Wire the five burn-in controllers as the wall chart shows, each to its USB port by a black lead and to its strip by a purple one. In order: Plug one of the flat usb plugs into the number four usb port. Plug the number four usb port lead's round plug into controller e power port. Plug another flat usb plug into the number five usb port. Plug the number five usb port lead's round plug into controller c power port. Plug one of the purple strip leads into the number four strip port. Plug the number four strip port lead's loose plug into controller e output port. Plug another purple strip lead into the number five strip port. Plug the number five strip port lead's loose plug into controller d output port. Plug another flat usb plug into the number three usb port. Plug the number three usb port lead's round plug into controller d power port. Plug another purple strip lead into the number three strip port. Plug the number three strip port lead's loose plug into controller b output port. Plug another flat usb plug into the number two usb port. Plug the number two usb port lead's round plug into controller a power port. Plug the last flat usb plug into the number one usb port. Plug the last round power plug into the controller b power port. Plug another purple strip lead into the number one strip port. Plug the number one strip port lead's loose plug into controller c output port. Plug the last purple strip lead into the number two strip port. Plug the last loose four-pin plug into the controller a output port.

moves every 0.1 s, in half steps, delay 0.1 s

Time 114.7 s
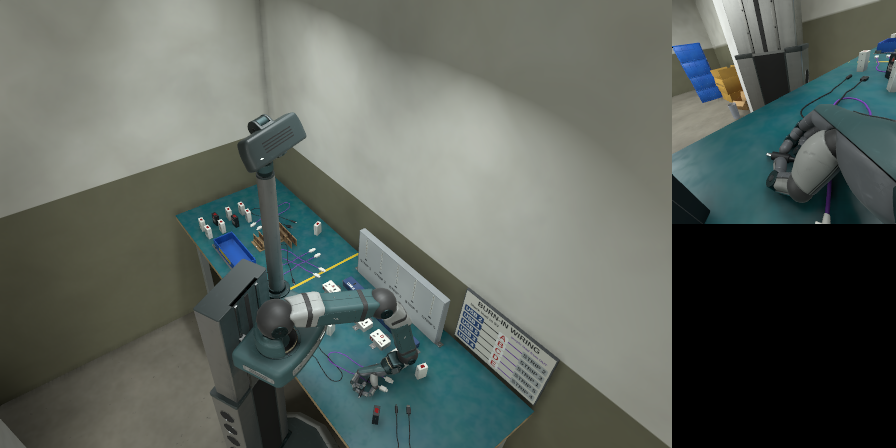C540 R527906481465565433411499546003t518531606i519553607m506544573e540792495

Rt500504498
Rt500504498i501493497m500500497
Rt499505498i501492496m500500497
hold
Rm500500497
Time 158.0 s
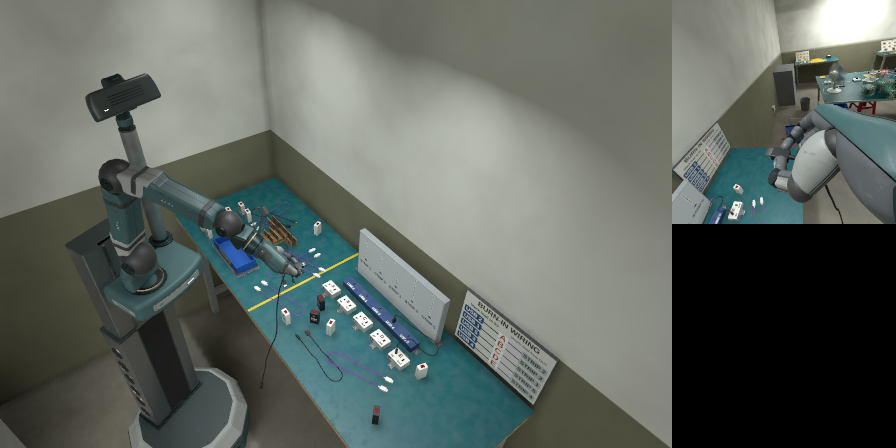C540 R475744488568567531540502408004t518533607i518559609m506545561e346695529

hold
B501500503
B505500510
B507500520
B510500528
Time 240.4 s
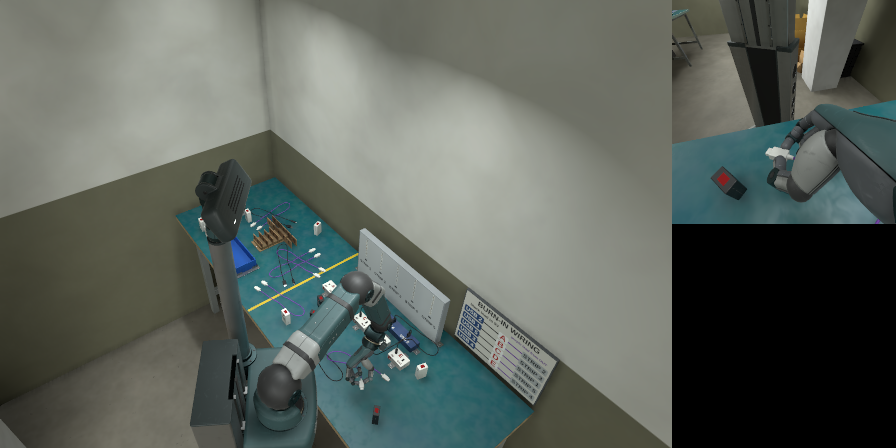C540 R527876476524579443404526495004t518533607i518559609m506545563e517751478

R504442515510516477500t504528481i507474479
R505450521504522476500
R504456525500526478500i507474478
R504458527500528478500
R504460527500530478500t503526482i506475480m500500499
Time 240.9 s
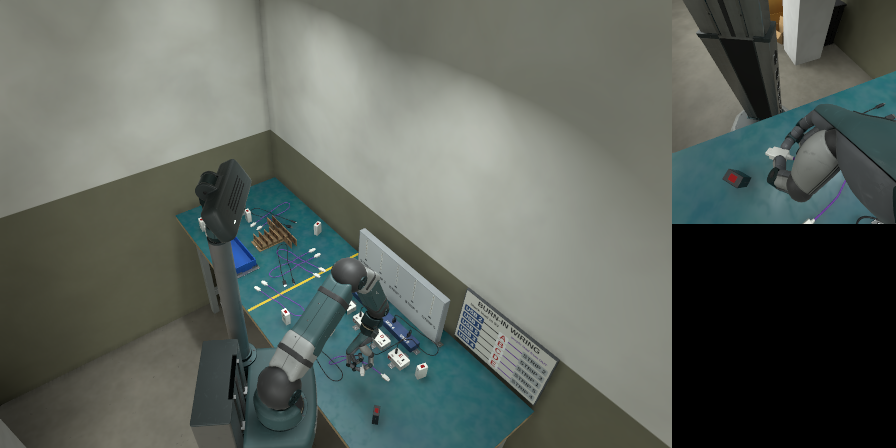C540 R528863481530575441411544512004t519533607i518559609m506545563e512738474

R502460527499530480500t502523485i505478483m500501498
R503460529501530480500t502519488i505481486
R503460529503530480500t501515492i503484490m500501498
R504458527503532480500t501513493i503485491m501500500
R502458527503532482500
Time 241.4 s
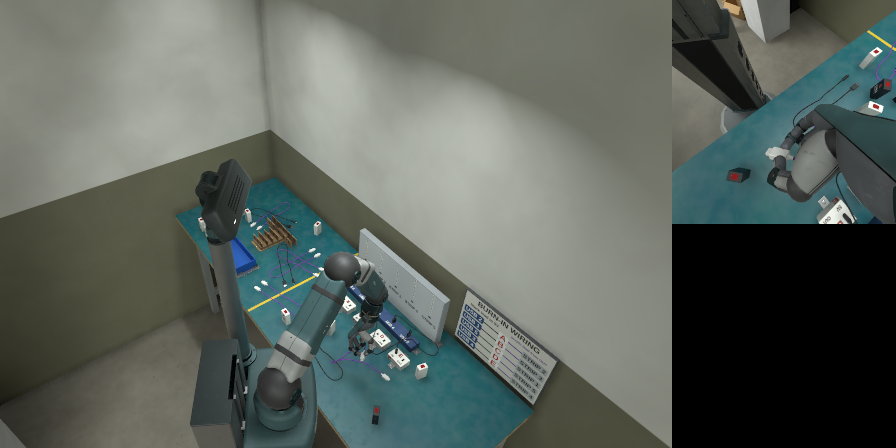C540 R529851489526570434430561537005t518533607i519559609m506546561e506729471

R502458527503532482500
R502460527505532483500
R502460527505532485500
R502460527505534485500
R501458529507534485500
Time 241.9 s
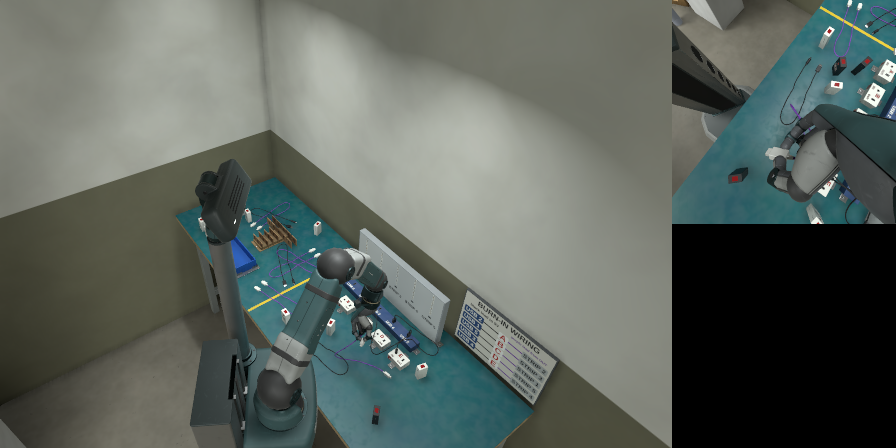C540 R529841496516569430455568557005t518533607i518559609m507546561e502722467

R502458527507532485500m499499501
R500458526506532487500
R500460526506534487500
R500458526508534487500
R498458526508534489500
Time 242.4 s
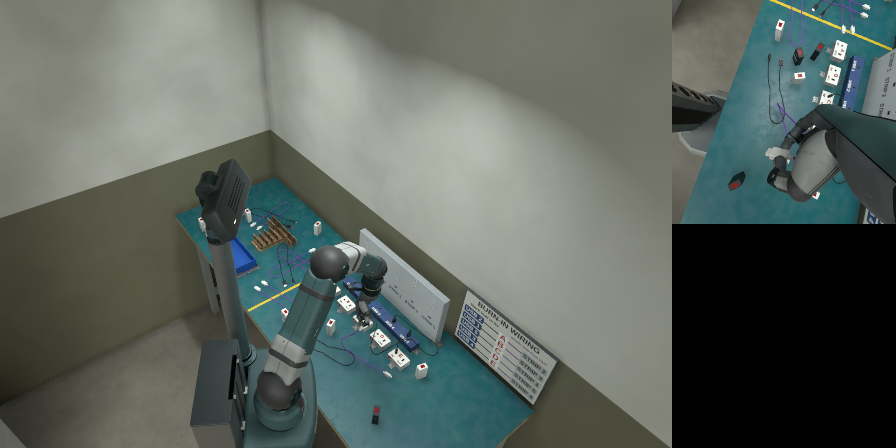C540 R528830504503573431483568571004t518533607i518559609m506545562e498716462

R498458524508534489500
R499460520510534491500
R500460514510534491500
R501458508510534491500
R502458502509536493500
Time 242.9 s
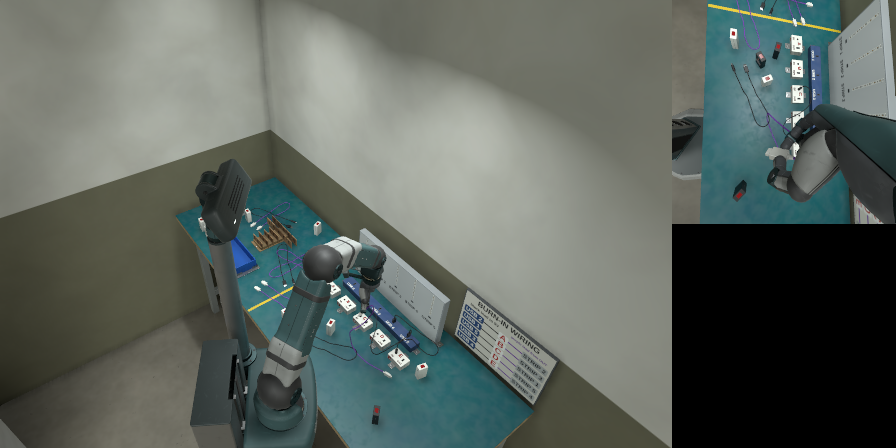C540 R527819509489578439512562577004t518533607i518559609m506545562e494710456

R502458498509536493500
R503458496509534493500
R503458496511534496500
R502458498511534496500
R502458498511534496500
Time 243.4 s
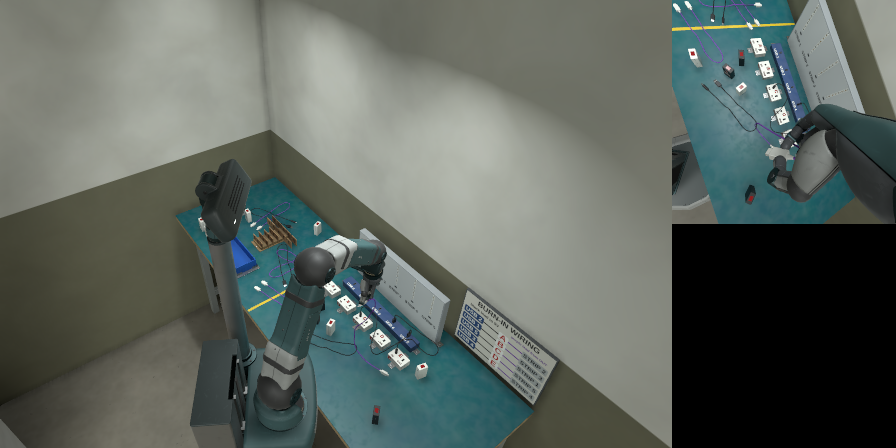C540 R527808509476584452540554574004t518533607i518559609m506545562e489704447

R503458496511534496500
R503458494511534498500
R503458494512534498500
R501458496512534498500
R501458496512534498500
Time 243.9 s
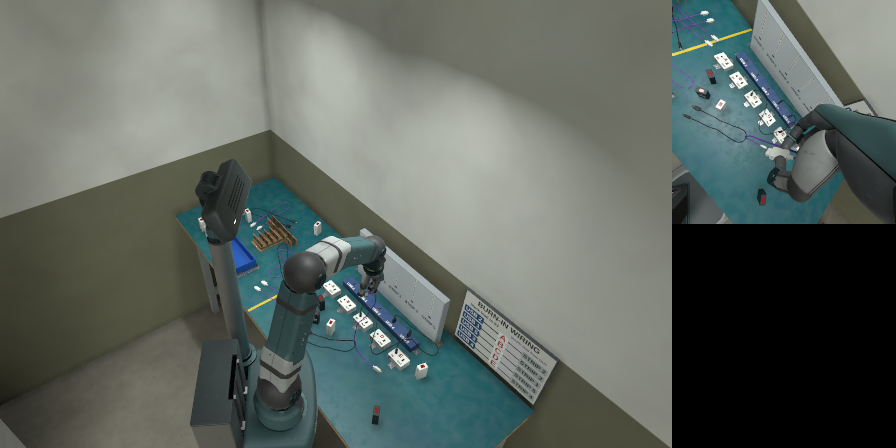C540 R527798509466589471563545563004t518533607i518559609m506545562e483699438

R501458496512534498500
R501458494514534500500
R501458494514534500500
R503458494514534500500
R501458496514534500500
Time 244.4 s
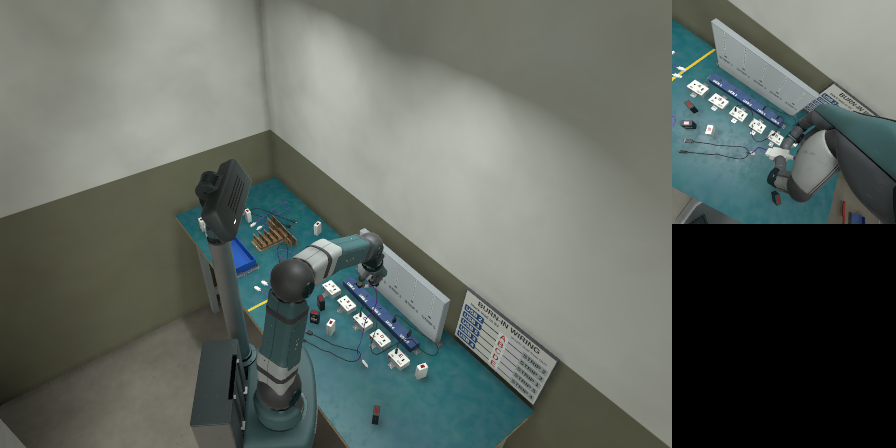C540 R527787508461592494581537546004t518533607i518559609m506545562e477696429

R501458496516534501500
R501458494516532501500
R501458494516532503500
R501458494516532503500
R499458496518532503500
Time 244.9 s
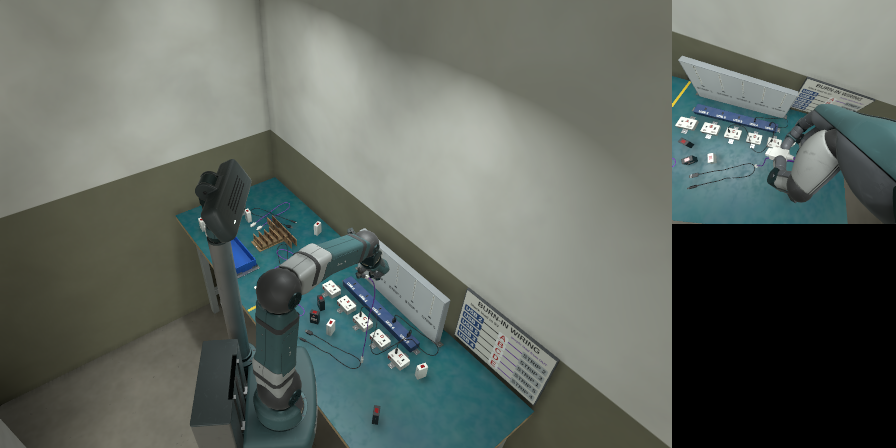C540 R528776508461590520591534525004t518533607i518559609m506545562e471695420

R499456496518530503500
R499454496515528505500
R501450496513522504500
R501444496510516502500
R500436498506510501500
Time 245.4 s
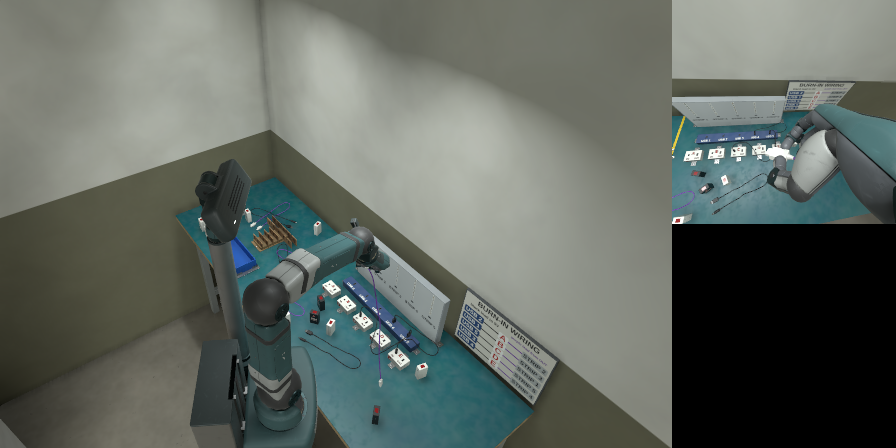C540 R527762508466585541594534508004t518533607i518559609m506545562e465695412

R500434498
R509436495502504500500
R522444487502508500500
R541458472502512498500
R557474459503516496500
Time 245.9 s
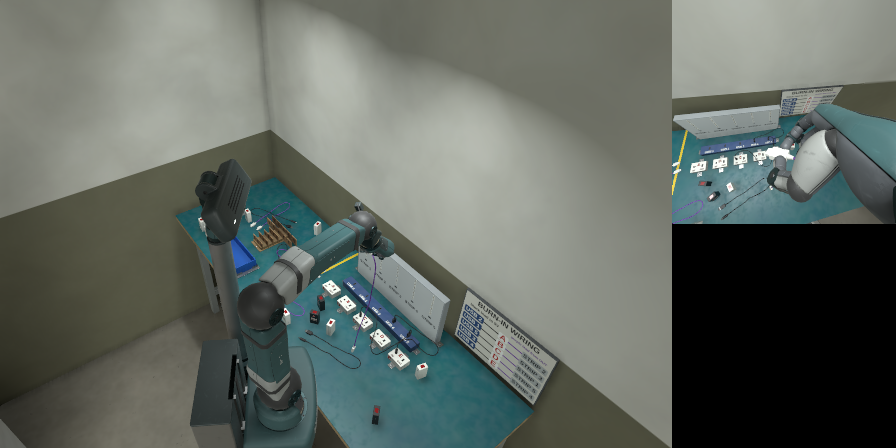C540 R532747505469584545594534502004t518533607i518559609m506545562e463695410

R574486445503522496500
R582494434505526497500t502516491i504483488
R583500425505528495500t502519489i504480486
R583502416503528494500t502522487i505478484
R579500412503528494500t503524484i506476481
